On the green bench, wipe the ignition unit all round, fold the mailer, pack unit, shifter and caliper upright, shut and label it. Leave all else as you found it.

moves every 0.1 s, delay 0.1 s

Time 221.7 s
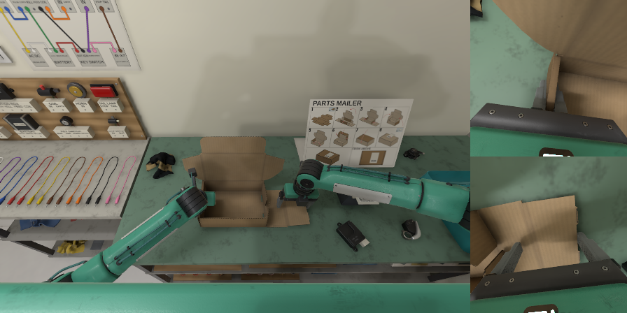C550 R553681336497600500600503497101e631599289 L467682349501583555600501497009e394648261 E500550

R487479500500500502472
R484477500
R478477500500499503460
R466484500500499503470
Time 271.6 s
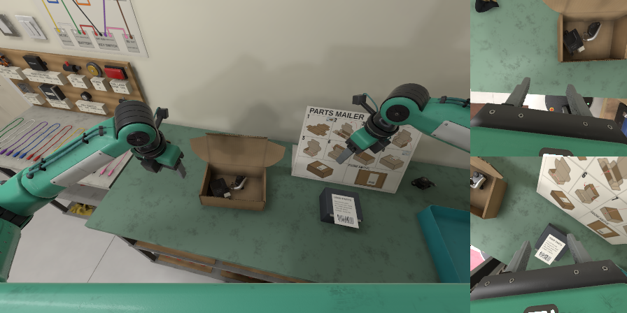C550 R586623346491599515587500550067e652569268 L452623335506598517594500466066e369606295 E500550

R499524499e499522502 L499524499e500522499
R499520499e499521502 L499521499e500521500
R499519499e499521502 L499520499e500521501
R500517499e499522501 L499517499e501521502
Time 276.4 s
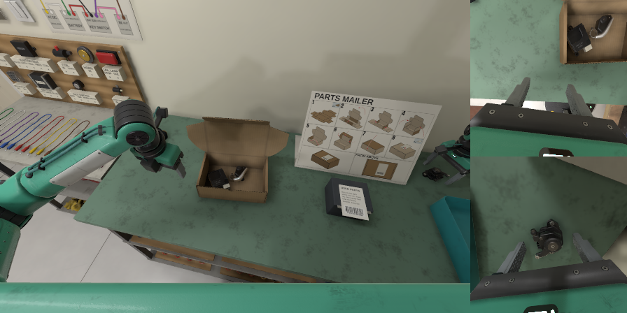C551 R695667359507600501478500598087e640585285 L452622335506598517594501466066e369605295 E500550

hold
R498497498
R498498498
hold
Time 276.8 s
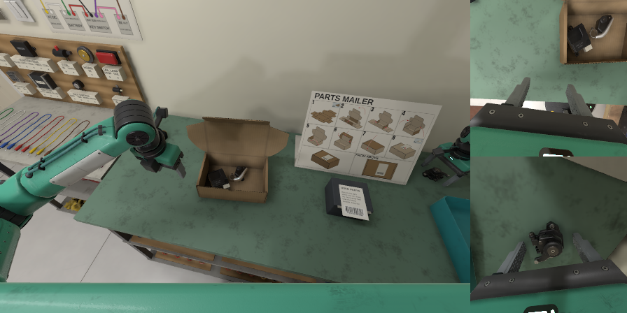C551 R695668359507600501478500598087e640585285 L452622335506598517594501466066e369605295 E500550

R499498499500500500460
R499498499500500500460
R498498499500500500460
R498498498500500500460
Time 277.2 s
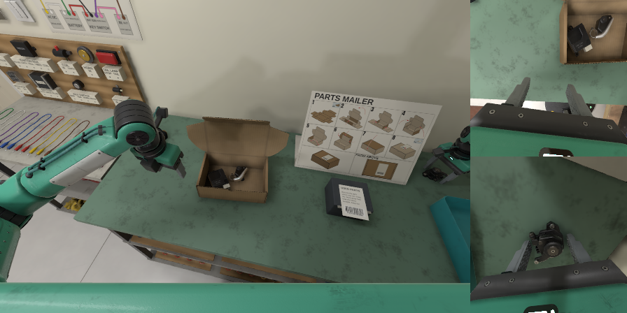C551 R696668359507600501478500598053e640585285 L452622335506598517594501466066e369605295 E500550

R498498498500500500490
R499499498500500500490
R499499498500500500490
hold
hold
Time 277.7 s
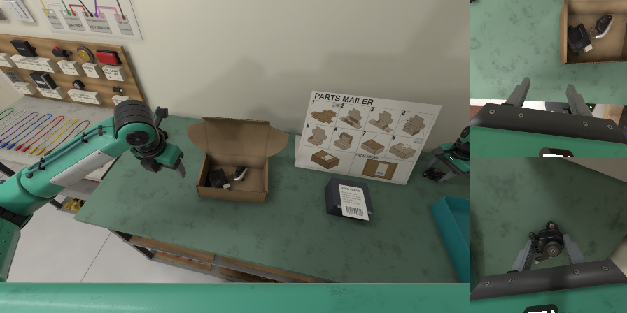C551 R696668359507600502478500598053e640585285 L452622335506598517594501466066e369605295 E500550

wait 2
R497476494e514484485
R495454488e527470466
R493445480500500500490e529468459
R487450476500500501490
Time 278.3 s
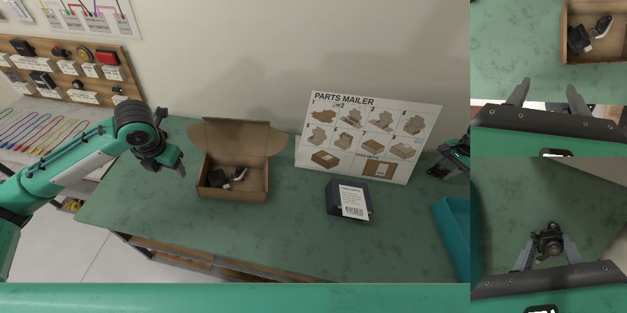C551 R694656355507600501478500598050e649575272 L452622335505598517594501466066e369605295 E500550

R480461470500500501490
R473472464
R469478459
R466480459
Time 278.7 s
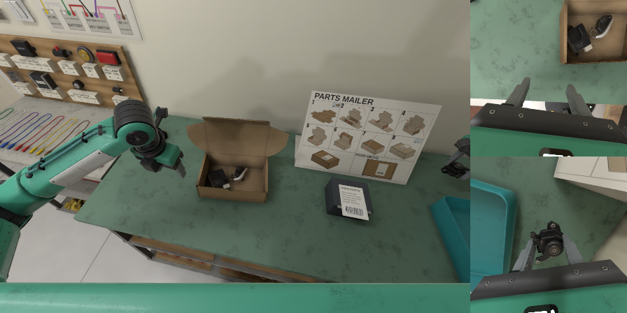C551 R685642342507600501478501597049e657566250 L452622335506598517594500466066e369605295 E500550

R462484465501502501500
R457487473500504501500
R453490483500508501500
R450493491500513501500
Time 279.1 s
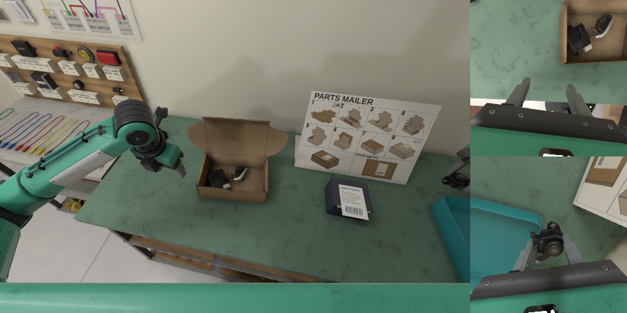C550 R667637329507600501484500599049e659561237 L452622335506598517594501466066e369605296 E500550

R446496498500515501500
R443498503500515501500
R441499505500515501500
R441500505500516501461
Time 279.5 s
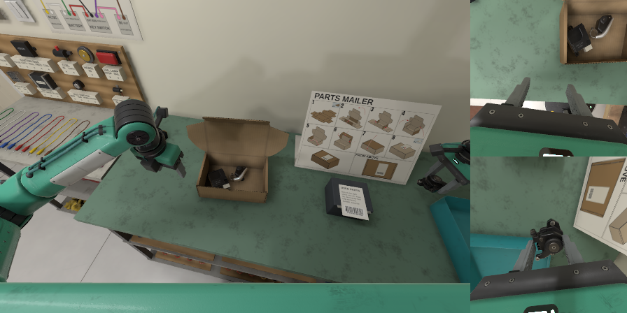C550 R647636330507600500503500600040e659563240 L452622335506598517594501466066e369605295 E500550

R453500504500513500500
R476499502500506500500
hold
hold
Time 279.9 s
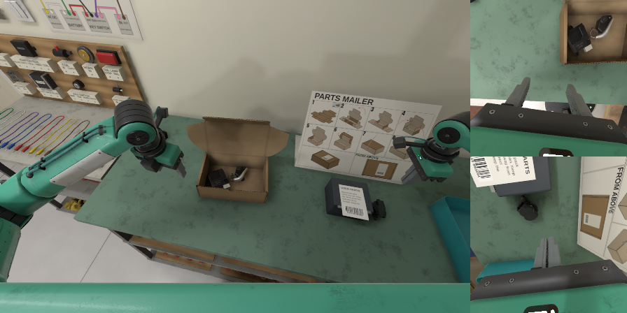C551 R631636331506600499517500598000e658565245 L452622335506598517594500466066e369605295 E500550

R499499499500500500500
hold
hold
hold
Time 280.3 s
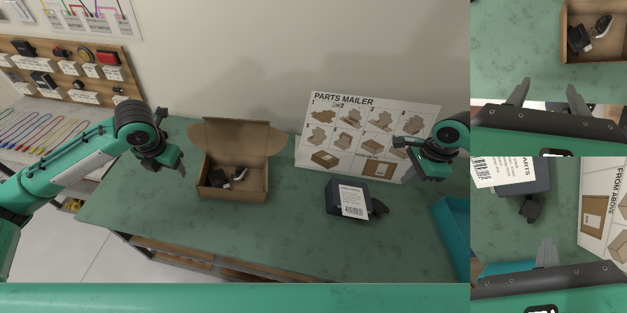C551 R631636331506600499518500598000e658565245 L452622335506598517594500466066e369605295 E500550

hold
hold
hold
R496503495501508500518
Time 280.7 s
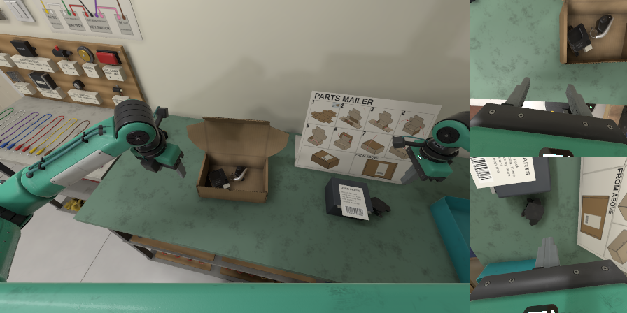C551 R631636331506600499517500598000e658565245 L452622335506598517594501466066e369605295 E500550

R492507491501516501536
R490509489501519502500
R490510489501519502530
R490510489501519502500
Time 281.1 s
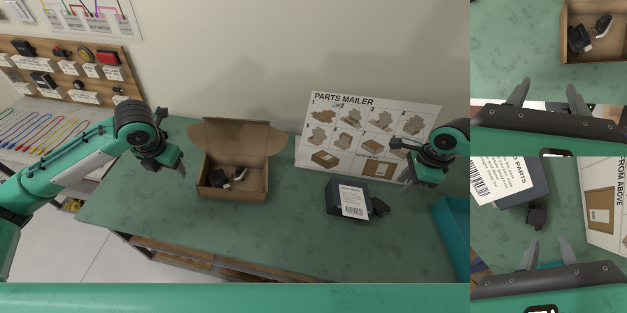C551 R628640328504600499542499591053e658565243 L452622335506598517594501466066e369605295 E500550

R491509489501519502518
R491509490501519502500
R491511491501518502506
R493517492501514502500
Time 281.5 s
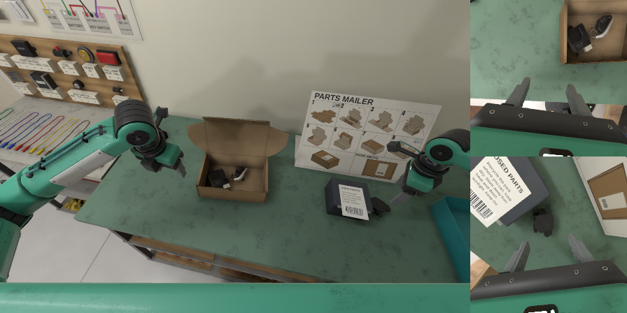C550 R624645324501600499565500576078e659565241 L452622335506598517594501466066e369605295 E500550

R495522494501509501500
R497527497
R498530498500501500500
R499527499
